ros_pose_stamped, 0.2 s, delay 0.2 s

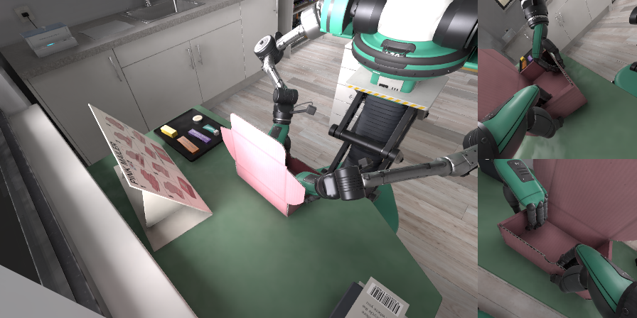R 442 -138 20, -13 26 -96, 99 3 -13, 0, tips 16 41 124, 21 53 125, 2 51 124, -12 50 120, -28 50 109. L 526 -4 20, -1 -5 -100, 16 99 -5, 4, tips 14 -39 122, 19 -57 124, 4 -58 123, -12 -59 120, -28 -58 110. Base. Camera 940 191 643, -46 -53 -71, -69 72 -9
right_pose: {position: {x: 0.4417, y: -0.1377, z: 0.0198}, orientation: {x: -0.695, y: -0.704, z: -0.046, w: 0.138}}
right_gripper: {position: 0.0000}
right_thumb: {thumb_x: 0.0159, thumb_y: 0.0408, thumb_z: 0.1240}
right_index: {index_x: 0.0208, index_y: 0.0528, index_z: 0.1246}
right_middle: {middle_x: 0.0016, middle_y: 0.0512, middle_z: 0.1243}
right_ring: {ring_x: -0.0118, ring_y: 0.0497, ring_z: 0.1202}
right_little: {little_x: -0.0275, little_y: 0.0499, little_z: 0.1093}
left_pose: {position: {x: 0.5256, y: -0.0036, z: 0.0198}, orientation: {x: -0.082, y: -0.996, z: 0.025, w: 0.003}}
left_gripper: {position: 0.0038}
left_thumb: {thumb_x: 0.0142, thumb_y: -0.0386, thumb_z: 0.1223}
left_index: {index_x: 0.0185, index_y: -0.0572, index_z: 0.1238}
left_middle: {middle_x: 0.0038, middle_y: -0.0576, middle_z: 0.1230}
left_ring: {ring_x: -0.0119, ring_y: -0.0591, ring_z: 0.1204}
left_little: {little_x: -0.0277, little_y: -0.0584, little_z: 0.1096}
base: {forward: 0.0000, left: 0.0000, turn_left: 0.000}

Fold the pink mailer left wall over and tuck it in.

right_pose: {position: {x: 0.4401, y: -0.1376, z: 0.0155}, orientation: {x: -0.710, y: -0.689, z: -0.046, w: 0.141}}
right_thumb: {thumb_x: 0.0159, thumb_y: 0.0387, thumb_z: 0.1243}
right_index: {index_x: 0.0206, index_y: 0.0541, index_z: 0.1245}
right_middle: {middle_x: 0.0009, middle_y: 0.0534, middle_z: 0.1244}
right_ring: {ring_x: -0.0120, ring_y: 0.0521, ring_z: 0.1202}
right_little: {little_x: -0.0275, little_y: 0.0519, little_z: 0.1093}
left_pose: {position: {x: 0.5264, y: -0.0065, z: 0.0198}, orientation: {x: -0.082, y: -0.997, z: 0.016, w: 0.003}}
left_gripper: {position: 0.0000}
left_thumb: {thumb_x: 0.0179, thumb_y: -0.0515, thumb_z: 0.1175}
left_index: {index_x: 0.0206, index_y: -0.0482, index_z: 0.1206}
left_middle: {middle_x: 0.0041, middle_y: -0.0555, middle_z: 0.1223}
left_ring: {ring_x: -0.0118, ring_y: -0.0579, ring_z: 0.1203}
left_little: {little_x: -0.0276, little_y: -0.0579, little_z: 0.1095}
